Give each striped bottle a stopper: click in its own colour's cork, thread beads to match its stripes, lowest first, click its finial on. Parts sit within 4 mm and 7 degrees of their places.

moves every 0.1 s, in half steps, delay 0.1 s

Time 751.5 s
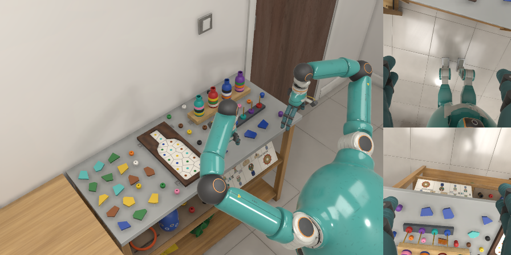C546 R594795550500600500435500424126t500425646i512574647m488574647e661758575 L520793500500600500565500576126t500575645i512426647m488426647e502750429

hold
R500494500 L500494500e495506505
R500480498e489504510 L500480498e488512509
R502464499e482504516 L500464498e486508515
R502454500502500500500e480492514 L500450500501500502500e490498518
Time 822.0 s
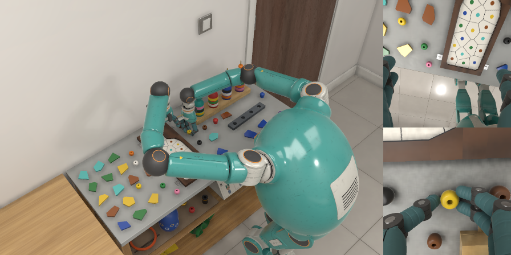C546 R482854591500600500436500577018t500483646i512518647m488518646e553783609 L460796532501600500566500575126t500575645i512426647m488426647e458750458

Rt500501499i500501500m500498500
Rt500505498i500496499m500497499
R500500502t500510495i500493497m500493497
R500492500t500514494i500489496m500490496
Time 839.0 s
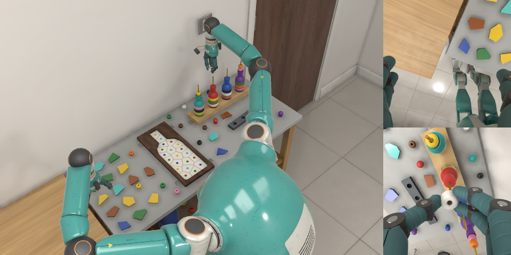C546 R512792633500600500466500594012t500486645i512515646m488515646e558752578 L400796453501600500553500585126t500575645i512426647m488426647e411751379

hold
hold
hold
R504512501
R508526502
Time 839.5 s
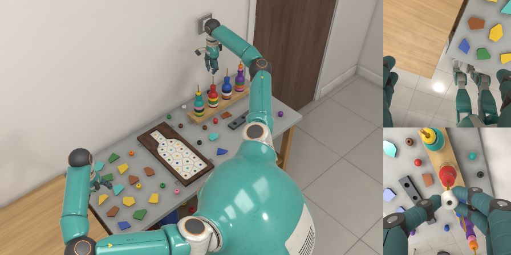C546 R512794634500600500466500594012t500486645i512515646m488515646e559753578 L400796453501600500553500585126t500575645i512426647m488426647e411751379

R508530502
R504528501
R500524500
R500522500
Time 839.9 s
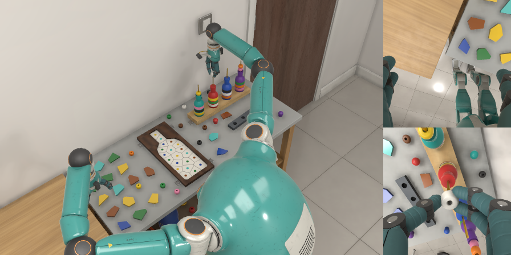C546 R514800634500600500466500594012t500486645i512515646m488515646e561754578 L400796453501600500553500585126t500575645i512426647m488426647e411751379

R500530500
R500540500
R500544500
R500542500
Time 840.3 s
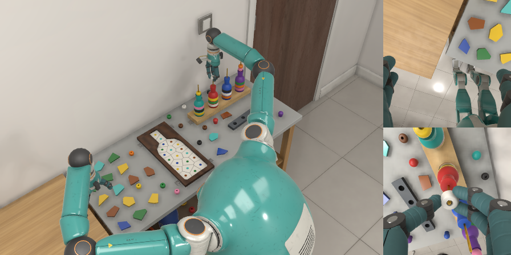C546 R514807634500600500466500594012t500486645i512515646m488515646e562756578 L400796453501600500553500585126t500575645i512426647m488426647e411751379

R500540500
R500534502
R500520502
hold
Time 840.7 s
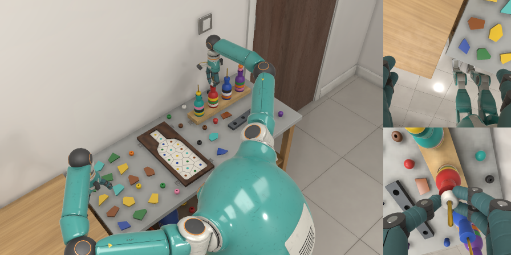C546 R514815634500600500466500594012t500486645i512515646m488515646e563758578 L400796453501600500553500585126t500575645i512426647m488426647e411751379

hold
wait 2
Rt500506498i500495498m500496499
Rt500499500i500499500m500499500
Rt500498500i500502500m500502500
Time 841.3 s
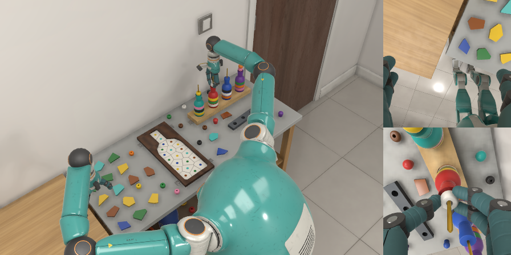C546 R514816634500600500466500594013t500485645i512515646m488515646e563758579 L400796453501600500553500585126t500575645i512426647m488426647e411751379

R500498500t500498500i500503500m500503500
R500478500t500497500i500504500m500504500
R500452500t500492500i500508500m500509500
R500424498t500488500i500511500m500511500
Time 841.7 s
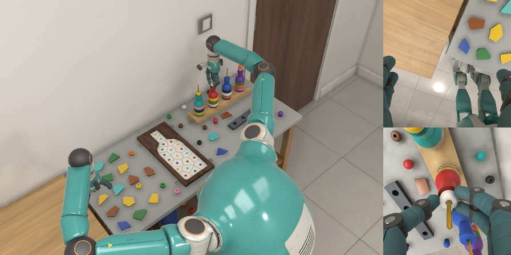C546 R514814634500600500466500594018t500482645i512518646m488518646e563757578 L400796453501600500553500585126t500575645i512426647m488426647e411751379

R497408493
R486416472
R473436447
R463472428
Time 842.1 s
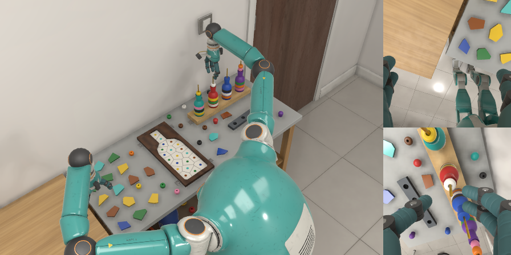C546 R511795630499600500466500594040t500471645i512528646m488529646e563753578 L400796453501600500553500585126t500575645i512426647m488426647e411751379

R456506416e522490493
R455522410e520494494
R453524409e511496496
R453528409e502498499
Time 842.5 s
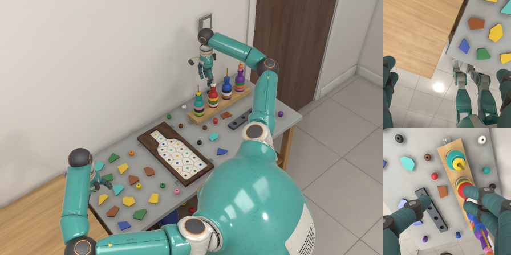C546 R503795614500600501466499594041t500470645i512528646m488529646e566752576 L400796453501600500553500585126t500575645i512426647m488426647e411750379

R453526409
R455526412
R455526412
R453526411
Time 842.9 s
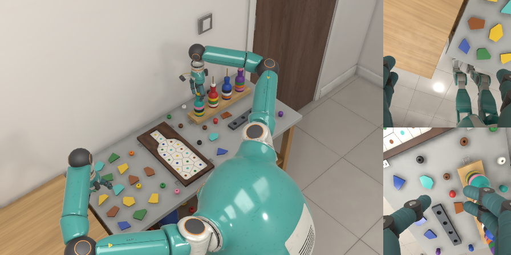C546 R493801594500600501466499594041t500470645i512528646m488529646e565752577 L400796453501600500553500585126t500575645i512426647m488426647e411750379

R453526409
R453526409
R453526411
R453524411e439506506
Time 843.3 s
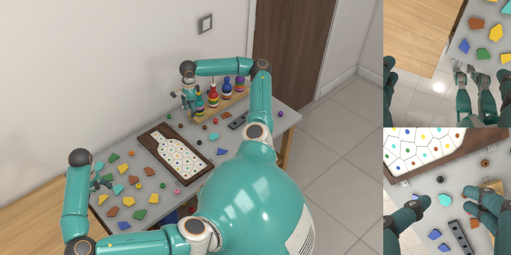C546 R482807571500600500466500594041t500470645i512528646m488529646e554754579 L400796453501600500553500585126t500575645i512426647m488426647e411750379

R453524411e434502503
R453526409
R455526410
R455526412
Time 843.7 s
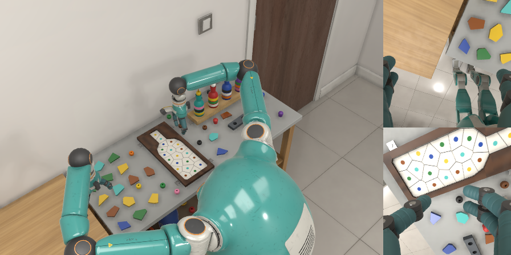C546 R473812554500600500466500594041t500470645i512528646m488529646e543755580 L400796453501600500553500585126t500575645i512426647m488426647e411750379

R453526411
R453526409
R453526409e411512475
R455528412e411510467
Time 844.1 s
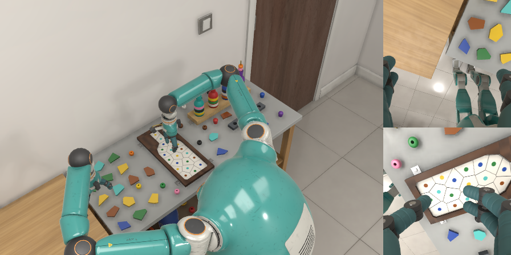C546 R463818534500600500466500594041t500470645i512528646m488529646e524759577 L400796453501600500553500585126t500575645i512426647m488426647e411750379

R456532414498500500500
R462550425
R470574442
R483588467
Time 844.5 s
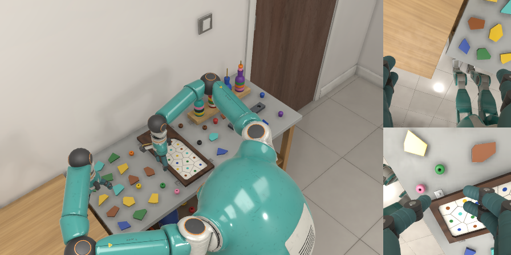C546 R454826515500600500466500594041t500470645i512528646m488529646e505764569 L400796453501600500553500585126t500575645i512426647m488426647e411750379

R493592488
R499576498
R500554500e498524500
R500528500
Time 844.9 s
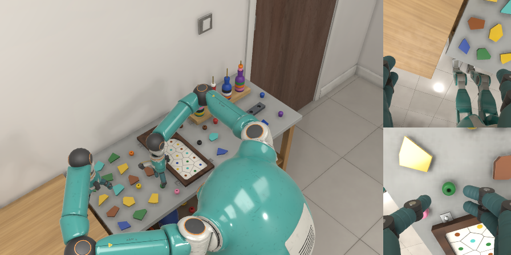C546 R451845510500600500466501594041t500470645i512528646m488529646e500775566 L400796453501600500553500585126t500575645i512426647m488426647e411750379

hold
hold
hold
R502506500t500504500i500496500m500497500
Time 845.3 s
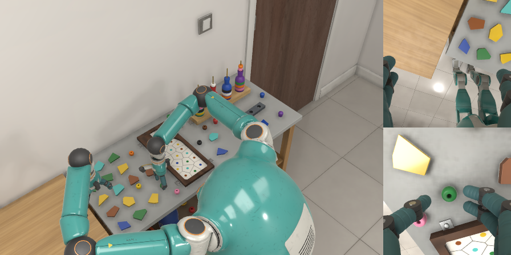C546 R451848510500600500466500594041t500470645i512528646m488529646e499776566 L400796453501600500553500585126t500575645i512426647m488426647e411750379

R504514501500502500500t500505500m500496500
R506520501t500505500i500496500
R504522501t500505500i500496500m500496500
R502522500t500505500i500496500m500496500
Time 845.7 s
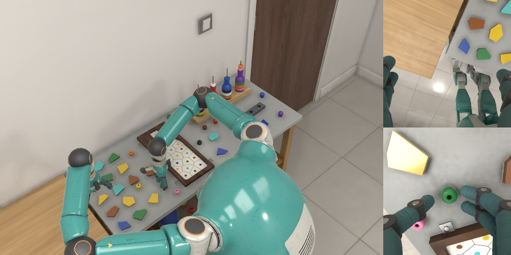C546 R452851510500600500467500594033t500475645i512525646m488525646e500777566 L400796453501600500553500585126t500575645i512426647m488426647e411750379

R500518500502500500500t500505500i500496500
R500510500t500505500i500496500m500496500
Rt500505500i500496500
Rt500505500i500496500m500497500
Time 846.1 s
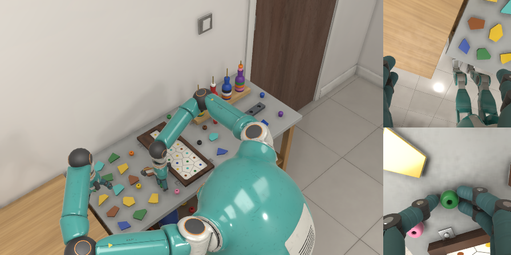C546 R452854510500600500467500594022t500481645i512520646m488521646e500780566 L400796453501600500553500585126t500575645i512426647m488426647e411750379

Rt500505500i500496500m500496500
Rt500505500i500496500
Rt500501500i500496500m500496500
R500498502t500503499i500499500m500499500
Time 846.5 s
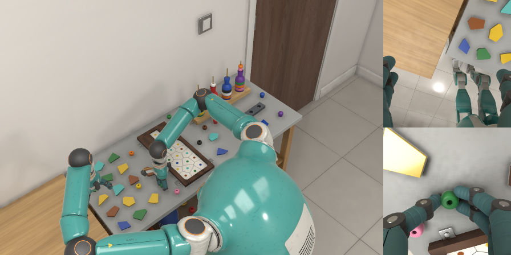C546 R452854510500600500467500594016t500485646i512517647m488518646e500779566 L400796453501600500553500585126t500575645i512426647m488426647e411750379

R500492502t500508497i500495498m500496499
R500474502t500513494i500492496m500493497
R501452502t500513494i500491496m500492497
R508434510t500510496i500491497
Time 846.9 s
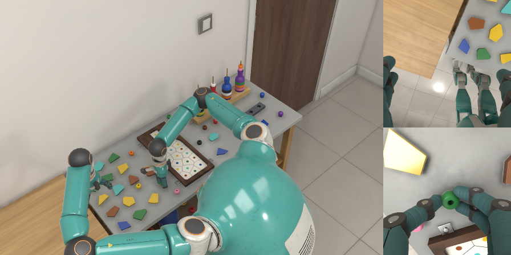C546 R452850511500600500467499594013t500487645i512516646m488517646e500778566 L400796453501600500553500585126t500575645i512426647m488426647e411751379

R512426521
R518428537e540452524
R527434553e555452529
R535444570
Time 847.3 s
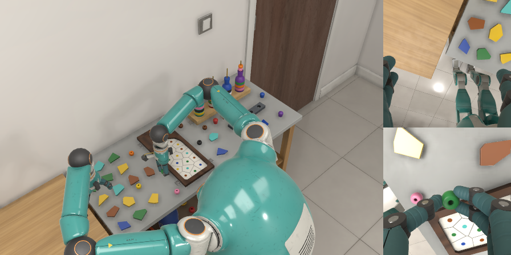C546 R455835517499600500467499594012t500487645i512516646m488517646e505769570 L400796453501600500553500585126t500575645i512426647m488426647e411750379

R543454582
R547462589
R547466591
R546466593
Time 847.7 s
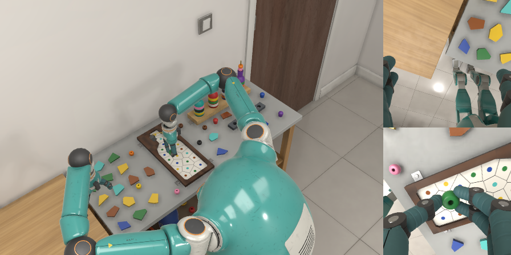C546 R466824538499600500467500594012t500487645i512516646m488517646e529761579 L400796453501600500553500585126t500575645i512426647m488426647e411751379

R546466593
R546466593e585476503
R546468593e581476498
R547466591e573480494
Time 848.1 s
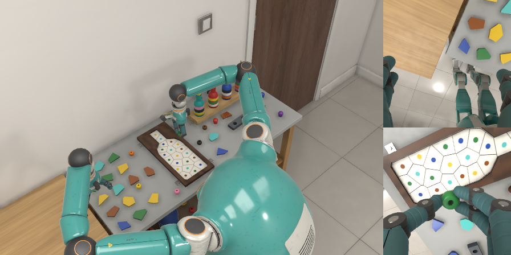C546 R475817556499600500467500594012t500487645i512516646m488517646e544757580 L400796453501600500553500585126t500575645i512426647m488426647e411750379

R549468591e565488493
R546464593e558488491
R546466593e550486489
R547468591
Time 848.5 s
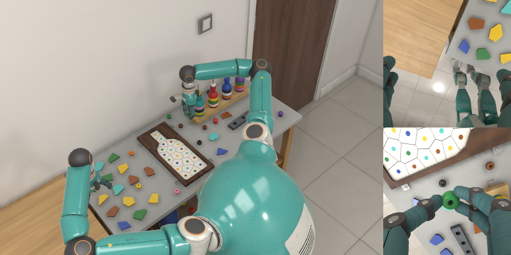C546 R485810576500600500467500594012t500487645i512516646m488517646e559754578 L400796453501600500553500585126t500575645i512426647m488426647e411750379

R547466591
R547466591
R546466593
R546466593
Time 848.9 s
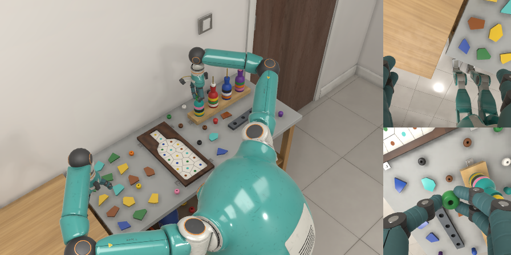C546 R496802597500600500467500594012t500487645i512516646m488517646e567752576 L400796453501600500553500585126t500575645i512426647m488426647e411750379

R547468591i500490497m500492498
R547468591t500511495i500489496m500491497
R547468591
R545468590
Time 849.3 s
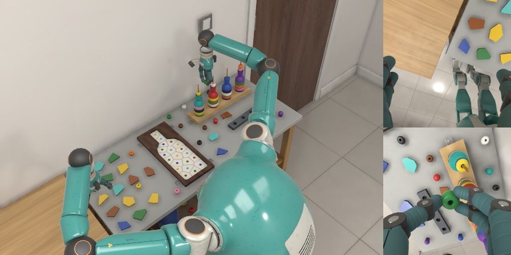C546 R507794620500600500467500594012t500487645i512516646m488516646e566752577 L400796453501600500553500585126t500575645i512426647m488426647e411750379

R542474586
R529498560
R515520532
R507518514
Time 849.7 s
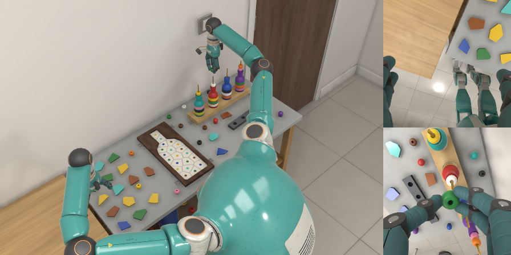C546 R514792633500600500467500594012t500487645i512516646m488516646e560753578 L400796453501600500553500585126t500575645i512426647m488426647e411750379

hold
hold
hold
hold
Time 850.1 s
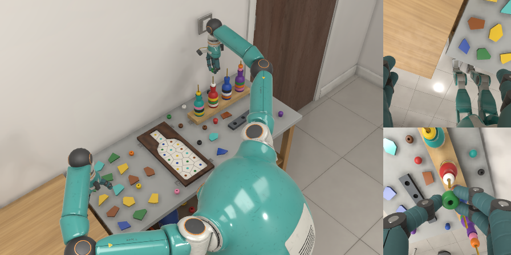C546 R514794634500600500467500594012t500487645i512516646m488516646e560754578 L400796453501600500553500585126t500575645i512426647m488426647e411750379

R498514500
R496528501498500501500
R496532501
R498528500e507498497
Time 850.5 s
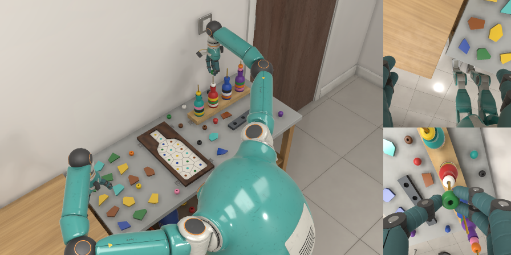C546 R514797634500600499467500594012t500487645i512516646m488516646e561754578 L400796453501600500553500585126t500575645i512426647m488426647e411750379

R500524500
R500524500
R500534500
R500542500
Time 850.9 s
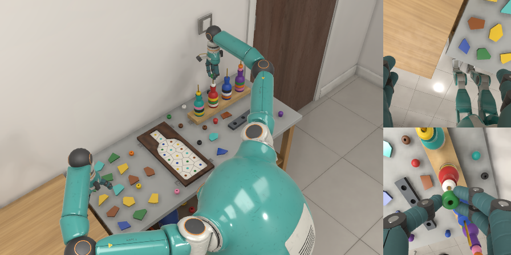C546 R513805634500600499467500594012t500487645i512516646m488516646e562755578 L400796453501600500553500585126t500575645i512426647m488426647e411750379

R500540500
R500534500
R500520500
hold
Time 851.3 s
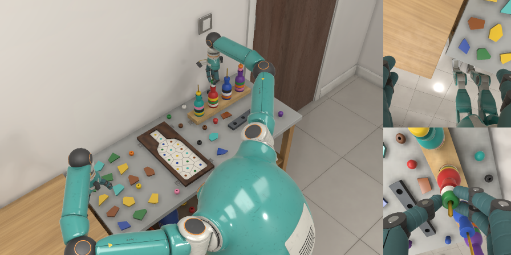C546 R513812634499600499467500594012t500487645i512516646m488516646e563756578 L400796453501600500553500585126t500575645i512426647m488426647e411750379

hold
Rt500506498i500494498m500496499
Rt500499500i500499500m500499500
Rt500499500i500502500m500502500
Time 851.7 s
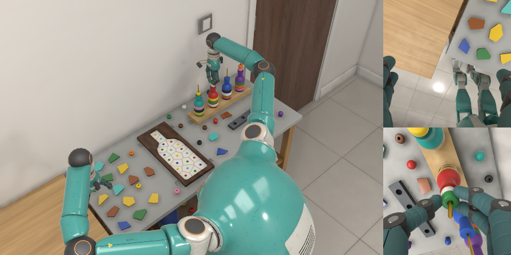C546 R513812634499600499467500594013t500486645i512516646m488516646e563756578 L400796453501600500553500585126t500575645i512426647m488426647e411750379

R500498500t500498500i500503500m500503500
R500480500t500497500i500504500m500504500
R499454498t500490500i500508500m500509500
R498428491t500486500i500511500m500512500
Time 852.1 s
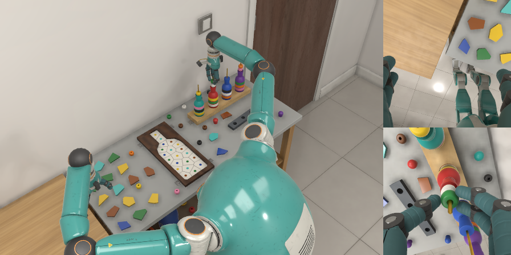C546 R514808634499600499467501594020t500483645i512519646m488520646e563756578 L400796453501600500553500585126t500575645i512426647m488426647e411750379

R494416480500498500500t500489500i500508500m500508500
R486428454500496500500i500505500m500504501
R478452427500494498500
R472474409500492498500
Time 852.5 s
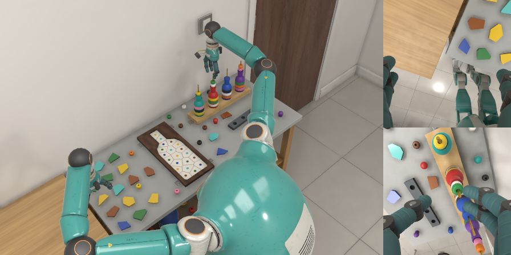C546 R511793626499600500465500594041t500471645i512528646m488529646e563753577 L400796453501600500553500585126t500575645i512426647m488426647e411750379

R469490404500492500500
R469498403498492501500
R469500403498492500500
R467498404498492500500
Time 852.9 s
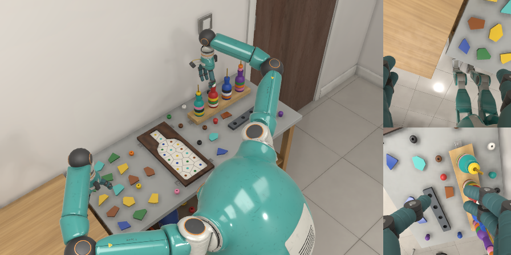C546 R504790603500600500458500591042t500470645i512529646m488529647e571750575 L400796453501600500553500585126t500575645i512426647m488426647e411750379

R467498404498492501500
R469502404500492502500
R471510405500492500500
R473534420498492500500
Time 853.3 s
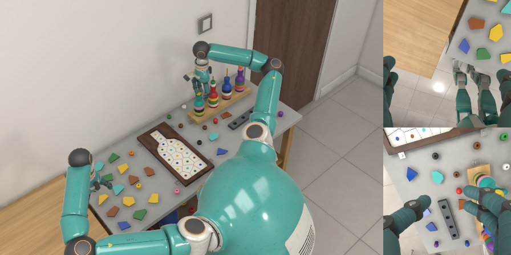C546 R497791581500600501453499588042t500470645i512529646m488529647e570750575 L400796453501600500553500585126t500575645i512426647m488426647e411750379

R477562439498494500500e493500503
R487586466
R494596488
R500604498
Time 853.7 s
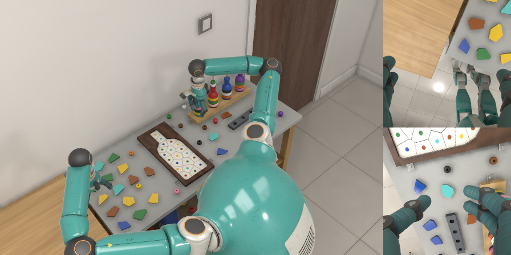C546 R494808572500600500450500587042t500470645i512529646m488529647e568751576 L400796453501600500553500585126t500575645i512426647m488426647e411750379

R500602500
R500602502
R498602501
R498600500
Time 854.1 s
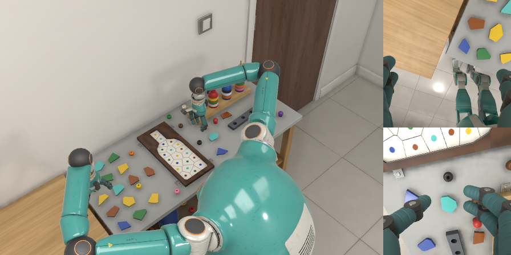C546 R494831572500600500450500587042t500470645i512529646m488529647e567756578 L400796453501600500553500585126t500575645i512426647m488426647e411750379

R500594500
R500574500
R500550500
R500524500
